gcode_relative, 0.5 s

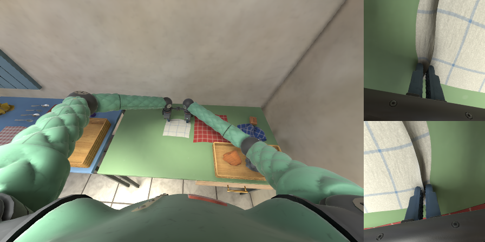R 795 -50 813, 0 -1 -100, 99 -11 0, 7. L 809 117 813, 0 0 -100, -99 10 0, 7. Base. Head 0 52. Camera 141 1 1668, 61 0 -79, 0 -100 0

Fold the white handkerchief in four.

T1 G91 G1 X-1.3 Y-0.7 Z-0.1 A0.3 B-0.3 C0.0 S1.5
T2 G91 G1 X-1.2 Y0.1 Z0.8 A0.0 B0.0 C0.0 S2.0
